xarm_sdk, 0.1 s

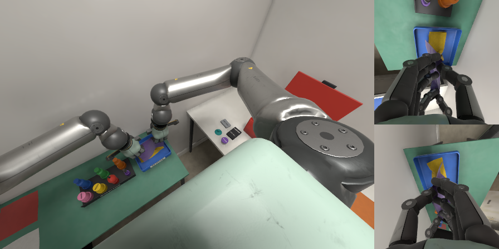R 491 -105 200, 26 14 -96, -96 4 -26, 0, tips 0 -8 145, 23 -1 145, 0 8 149, -23 -4 145. L 486 8 196, 25 -13 -96, 97 4 25, 0, tips 0 8 145, 23 -1 145, 0 -9 148, -23 0 145. Base. Camera 115 -41 808, 48 -32 -82, -55 -83 0
right.set_servo_cartesian([490.5, -105.2, 200.2, -164.8, 8.1, -90.1])
right.set_gripper_position(0)
right.move_thumb(0.0, -7.7, 145.4)
right.move_index(23.0, -1.3, 144.5)
right.move_middle(0.0, 8.2, 148.8)
right.move_ring(-23.0, -3.7, 144.8)
left.set_servo_cartesian([485.8, 7.7, 196.1, 165.6, 7.8, 90.5])
left.set_gripper_position(0)
left.move_thumb(0.0, 8.0, 145.3)
left.move_index(23.0, -0.8, 144.6)
left.move_middle(0.0, -9.0, 148.0)
left.move_ring(-23.0, 0.5, 145.0)
base.move(0.0, 0.0, 0.0)

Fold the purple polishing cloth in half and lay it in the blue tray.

right.set_servo_cartesian([508.6, -103.8, 197.2, -165.5, 8.1, -89.7])
right.set_gripper_position(3)
right.move_thumb(0.0, 2.2, 140.8)
right.move_index(23.0, -1.6, 144.4)
right.move_middle(0.0, -2.5, 144.5)
right.move_ring(-23.0, -3.5, 144.9)
left.set_servo_cartesian([503.3, 8.3, 194.2, 166.3, 7.9, 91.1])
left.move_thumb(0.0, -1.5, 140.9)
left.move_index(23.0, -0.5, 144.4)
left.move_middle(0.0, 0.2, 144.7)
left.move_ring(-23.0, 0.0, 145.3)
